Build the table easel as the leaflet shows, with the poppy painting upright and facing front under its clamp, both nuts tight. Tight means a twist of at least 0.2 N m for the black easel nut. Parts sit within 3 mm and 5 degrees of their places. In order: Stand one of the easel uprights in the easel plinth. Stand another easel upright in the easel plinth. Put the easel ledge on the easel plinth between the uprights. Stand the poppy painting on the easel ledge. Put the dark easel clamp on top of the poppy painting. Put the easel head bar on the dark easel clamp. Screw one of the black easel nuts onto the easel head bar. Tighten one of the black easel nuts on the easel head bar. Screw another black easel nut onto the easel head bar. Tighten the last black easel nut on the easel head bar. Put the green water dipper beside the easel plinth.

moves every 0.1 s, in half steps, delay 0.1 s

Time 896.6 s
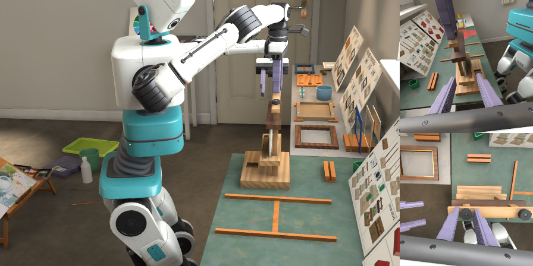C522 R564628646500600500491500400035e530559579 L563643680486550414401500516050e497610743

R500500500500390500500
R500500502500392500500
R500500500500392500500
R500500500500392500500
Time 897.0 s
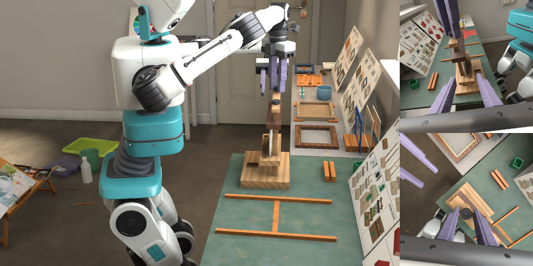C522 R564628646500600500567500426035e532563578 L563643680486550414401500516050e497610743

R500500500500392500500
R500500500500392500500
R500500500500392500500e505510497
R500502500500392500500
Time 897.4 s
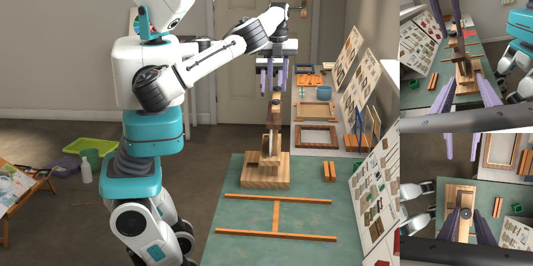C522 R564628646500600500600500498035e534566577 L563643680486550414401500516050e497610743

R500502500500392500500
R500500500500392500500
R500500500498392500500
R498500500498390500500
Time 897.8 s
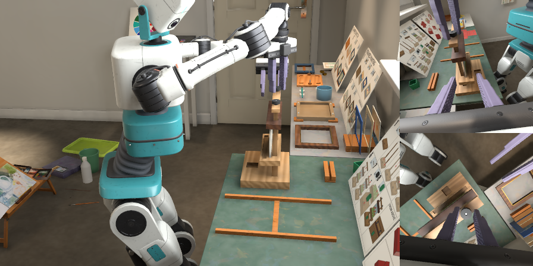C522 R564628646500600500570500572035e536570577 L563643680486550414401500516050e497610743

R498500500500390500500
R500500500500392500500e504506499
R500500500500392500500
R500500500500392500500
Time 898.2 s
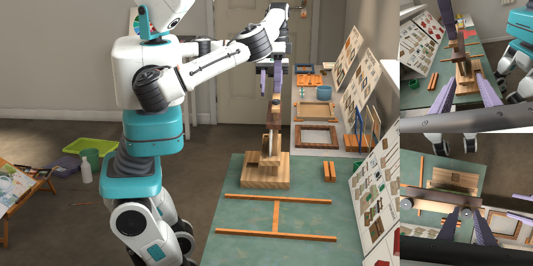C522 R564628646500600500494500600035e537572577 L563643680486550414401500516050e497609743

R500502500500392500500
R500500500500392500500
R500500500500398500500
R500500500498436500500
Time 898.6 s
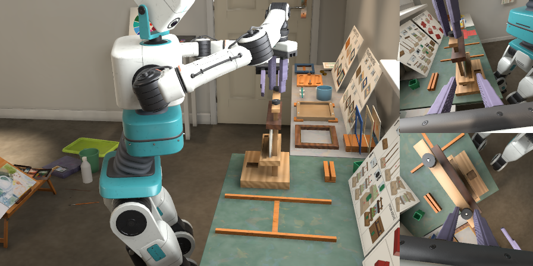C522 R564628646500600501424499565035e538575577 L563643680486550414401500516050e497609743

hold
R500500500500498498500
R500500500500500498465
hold
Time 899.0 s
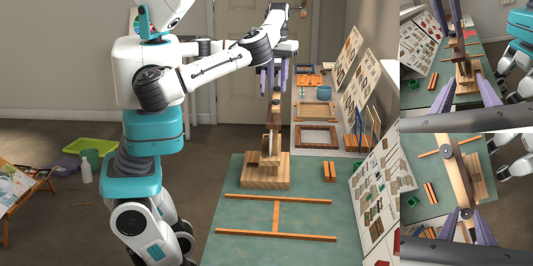C522 R564628646500600500418500557035e538575577 L563643680486550414401500516050e497609743

hold
hold
hold
hold
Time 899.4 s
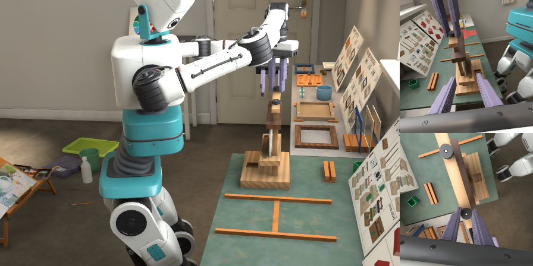C522 R564628646500600500418500557025e538575577 L563643680486550414401500516050e497609743

R500500500500508500500
R500500500502546500500
R500500500502588500500
R500500500500606500500e494486499
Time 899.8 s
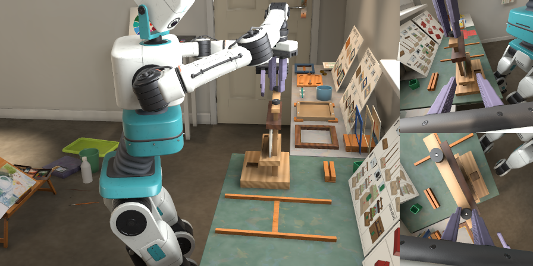C522 R564628646500600500442500582025e538574577 L563643680486550414401500516050e497609743

R500500500500608500500
R500500500500608500500
R502500500502608500500
R500500500502608500500
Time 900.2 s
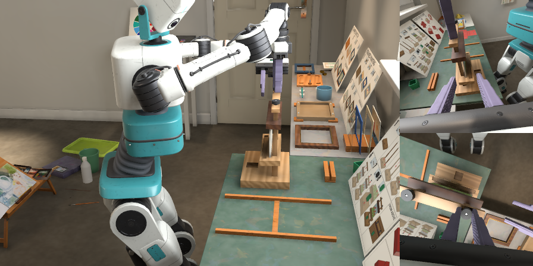C522 R564628646500600500520500598025e536572577 L563643680486550414401500516050e497610743

R500500500500608500500
R500500500500608500500
R500500500500610500500e494484499
R500500500500610500500
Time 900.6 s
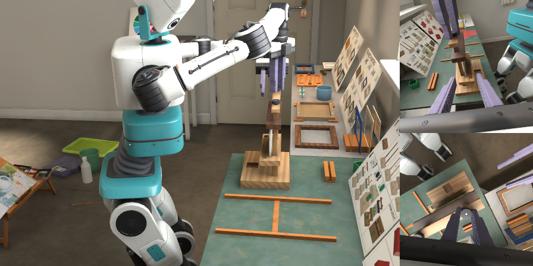C522 R564628646500600500585500552025e535569577 L563643680486550414401500516050e497610743

R500500500500608500500
R500500500500608500500
R500500500500608500500e490480502
R500500500500608498500
